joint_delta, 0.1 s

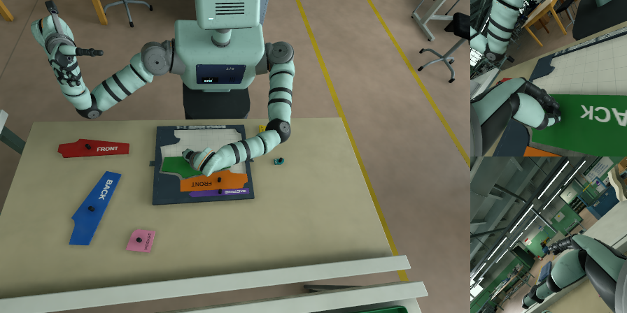R joints 41 58 61 128 -119 101 -108, 373 -350 1267, 39 91 10, 92 -40 3, 81, tips 13 -10 103, 18 89 104, 3 89 105. L joints 90 13 -60 69 -105 101 87, 434 -126 852, -7 6 -100, 69 72 0, 6, tips 13 -28 104, 21 -45 106, 5 -47 105. Torso joints 155. Base. Camera 852 -103 1692, -46 15 -88, 12 99 11

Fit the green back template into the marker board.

R500499500499500500499500 L507490497475502502486494t501490497i498506498m500505498 B500500500
